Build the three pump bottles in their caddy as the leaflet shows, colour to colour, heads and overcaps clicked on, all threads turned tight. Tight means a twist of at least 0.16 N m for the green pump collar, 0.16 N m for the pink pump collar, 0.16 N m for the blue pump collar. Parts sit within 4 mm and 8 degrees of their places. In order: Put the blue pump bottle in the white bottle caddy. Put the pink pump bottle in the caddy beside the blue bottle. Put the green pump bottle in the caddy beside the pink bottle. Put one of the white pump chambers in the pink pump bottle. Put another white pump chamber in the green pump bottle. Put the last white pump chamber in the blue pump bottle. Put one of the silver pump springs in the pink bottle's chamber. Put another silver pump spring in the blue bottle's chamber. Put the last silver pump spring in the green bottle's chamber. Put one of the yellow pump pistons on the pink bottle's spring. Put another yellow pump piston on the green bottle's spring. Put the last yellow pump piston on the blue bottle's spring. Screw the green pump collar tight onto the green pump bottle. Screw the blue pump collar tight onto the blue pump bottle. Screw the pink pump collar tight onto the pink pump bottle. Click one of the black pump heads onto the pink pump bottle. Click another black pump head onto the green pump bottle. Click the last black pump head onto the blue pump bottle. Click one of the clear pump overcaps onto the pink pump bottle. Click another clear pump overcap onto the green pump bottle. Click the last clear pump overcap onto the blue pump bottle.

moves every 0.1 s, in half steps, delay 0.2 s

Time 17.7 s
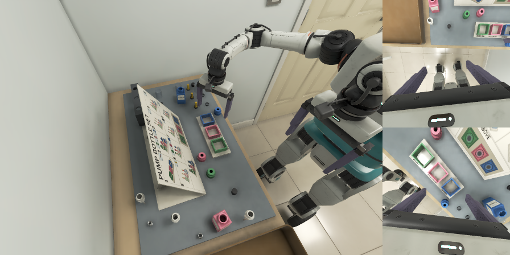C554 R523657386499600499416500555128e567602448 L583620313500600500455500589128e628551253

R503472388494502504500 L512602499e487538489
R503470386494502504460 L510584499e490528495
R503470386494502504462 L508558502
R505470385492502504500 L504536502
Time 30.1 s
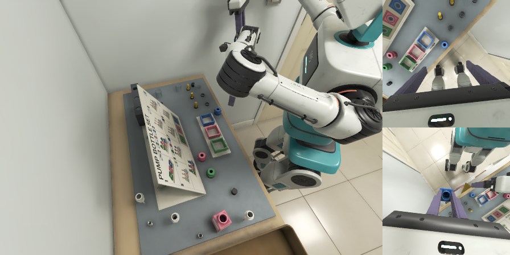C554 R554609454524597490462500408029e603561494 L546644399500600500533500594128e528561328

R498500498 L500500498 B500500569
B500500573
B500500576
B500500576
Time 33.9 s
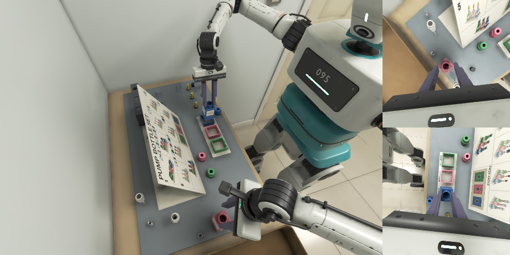C554 R518649391506597475403500477029e546574476 L524654277475597506522500597050e606577238

R497502501 L498508499499500502500
R496508500 L495516497
R497518501 L497526498
R499528502 L498532499
R500534500 L500530500
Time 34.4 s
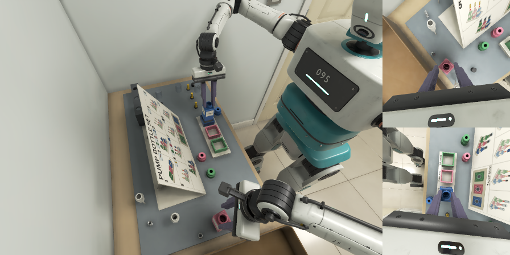C554 R518652391506597475403500477029e545575475 L523658276475597506522500597050e606578238

R500534500e496502495 L500520500
R500526500 L500510500e496496502
R500514500 L500504500
R500508500
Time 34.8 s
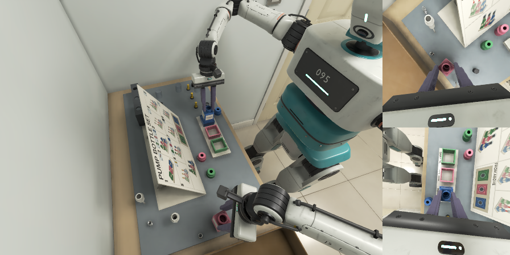C554 R518658391506597475403500477029e544576475 L523662276474597506522500597050e605579238

hold
hold
R500502500500498500514 L500500500500500500473
hold
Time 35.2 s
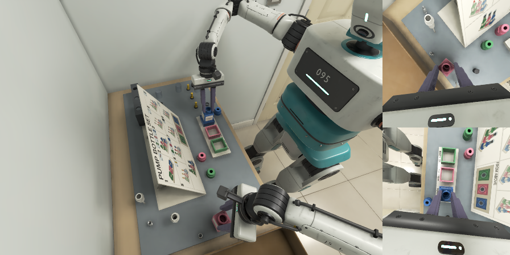C554 R518658391506597475403500477029e544576475 L523662276474596506522500597050e605579238

hold
hold
hold
hold
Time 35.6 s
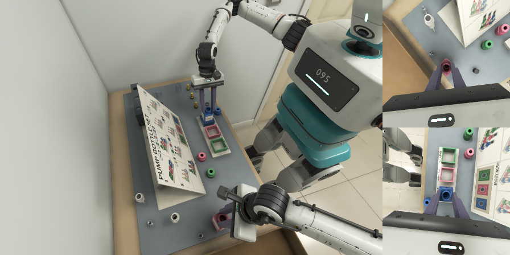C554 R518659391506597475403500476043e544576474 L523662276474597506522500597029e605579238

R500488500500500500507 L500488500
R500466500 L500470500
R480450506500514500500 L500456523500502500500
R442446519500540500500 L500454563500504500500
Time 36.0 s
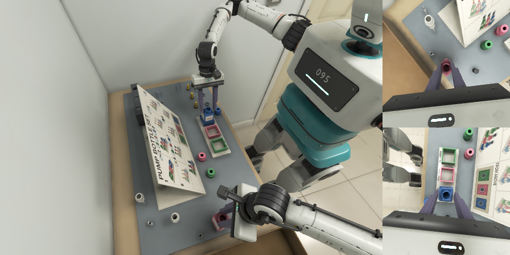C554 R518655391506597475403500476050e545576475 L523659276474597506522500597029e605578238

R405458529500558500500 L500460593500506500500
R383480535500566500500 L499472609500506500500e449474535
R375496537500568500500 L499482614501506498500e442474542
R372502538500568500500 L499486614501506498500e437478551
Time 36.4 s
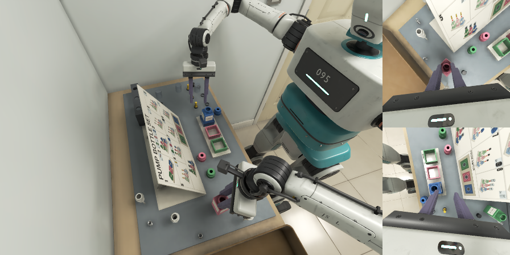C554 R499647397496597474401500515050e545574475 L523651294474596506526501597029e598573243

R370502538502568501500 L501488615500506500500e440482553
R371502537501568503500 L501490615500506500500e441484560
R371504537501568503500e462494442 L501490615502506501500e441488567
R372508538501568503500e458500430 L498490616502506501500e443490571
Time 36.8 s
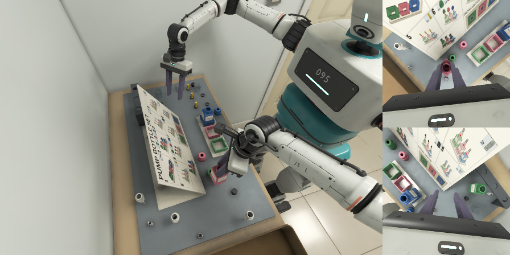C554 R471647405485597479421501562050e539573466 L523648320475597507530501595029e584569256

R384514533501564503500e459512424 L499492614502506501500e445494576
R404526528502554501500e461522425 L501494615503506499500e452494583
R432530520501542503500 L501496615503506499500
R463530511501528503500 L501496615500506500500
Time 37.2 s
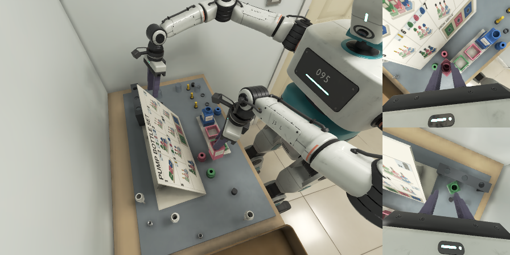C554 R445651412477597489462501592050e530575450 L523646348476597509535500594029e571567273

R484522504501514503500 L502500606500506500500
R495510501 L500506589501506503500
L499510564e488504556
R500498500502500501500 L500512539502502501500e494502534
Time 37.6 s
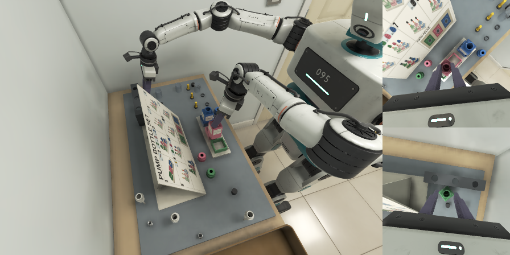C554 R442654413476597492471501596050e528578445 L523647368476597509538501592029e564568292

L500510519
hold
L500502500
hold
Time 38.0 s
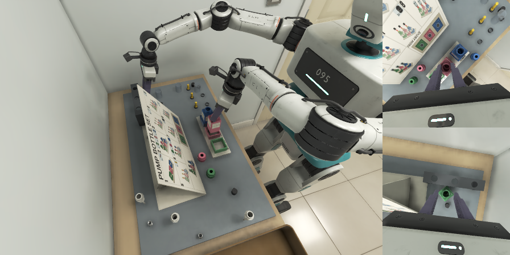C554 R442654413475597493471500596050e528578445 L523649373476597510539500592029e563569297

hold
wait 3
R497508501 L500502500
R497518501 L498506499
R497528501 L498520499
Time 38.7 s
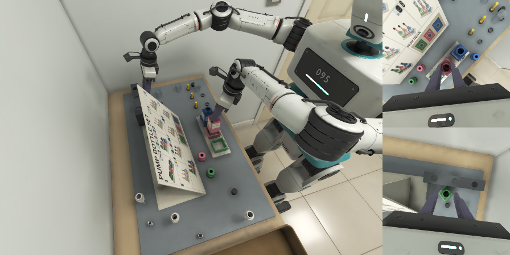C554 R441655414475597493471500596050e528578445 L523649373476597510539500592029e563569297

R500532500 L500530500
R500528500 L502534501
R500520500 L500532500
L500526500
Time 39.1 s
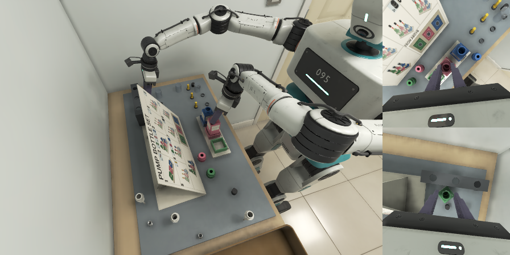C554 R441661414475597493471500596050e527582445 L522655373476597510539500592029e562572297

L500516500
R500500500 L501508498
R500500500
hold
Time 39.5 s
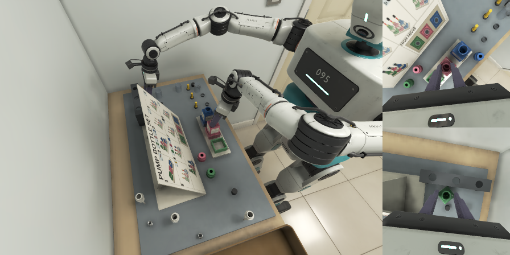C554 R441662414475597492471500596050e527582445 L522659373476596510539500592029e562574298

hold
R500500500500500500473 L500502500500500500514
hold
hold
R500500500
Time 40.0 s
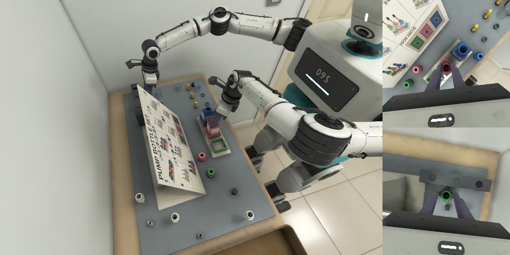C554 R441662414475597492471500596038e527582445 L522659373476596510539500592041e562574297

hold
hold
R500496500500500500494 L500488500
R500490500 L500468500
R508488498 L502452478500502500500
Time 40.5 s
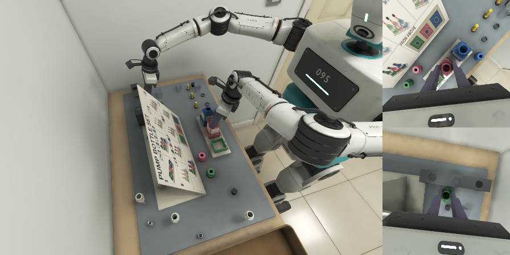C554 R441662414475597493471500596028e527582445 L522658373476596510539500592043e562574297

R525490494 L505444442501506503500e522462436
R527480493e512472526 L506452408503508507500e534464404
R516464496 L508470390503510507500e545480387
R507436497499496497500 L506484382503510507500
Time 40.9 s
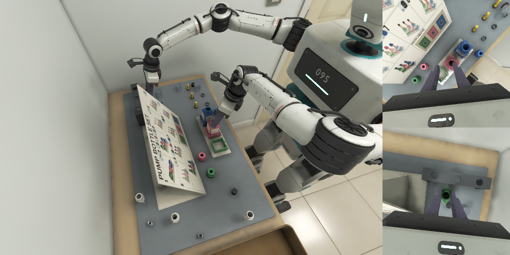C554 R445659413475596493471500596028e529579449 L523647362474596512542500591043e566567284

R508404498499488497500 L502490380503510507500
R521384496500482500500 L498492380503510507500
R536380494500482500500e524446526 L489492379503510507500e575516407
R557394490500482500500e532446536 L474492384504510505500e570516426
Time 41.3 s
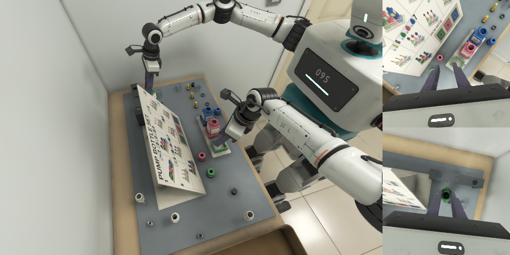C554 R448640412476597490463500593028e531571452 L524644336469594517549500587043e580568259

R583414487500482500500e541458553 L460490387502510504500
R604442483501480498500e547472561 L447492394501510505500
R616466481499480497500e546486563 L434490400503512507500
R621488473499480497500e544500559 L423492407505512508500
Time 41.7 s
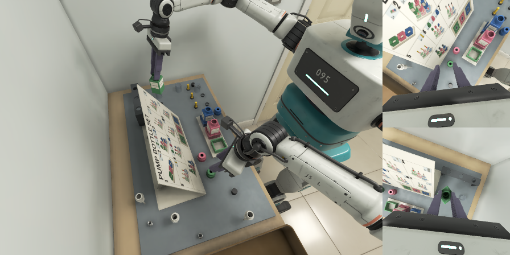C554 R465620409476596487451499587028e540561463 L516642311467592523556500583043e594573246

R622498464499482497500e538502546 L414494413503510507500
R619502453499482497500e526498527 L412500417503510507500
R613502440499480497500e513494510 L410508420505510508500
R603502422499480497500e497484489 L420524431502510508500
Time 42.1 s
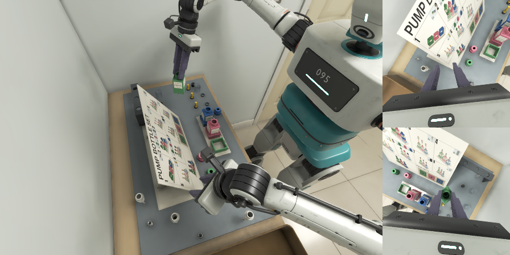C554 R491619402478596484439499579028e549561473 L498641291466589529563499578043e592578246

R592502409499480497500e485474467 L439542450500508507500
R581502400499480497500e475466448 L461546467501506505500
R572504392499482497500e469464432 L480538486
R566516390499482497500e464468420 L493522496
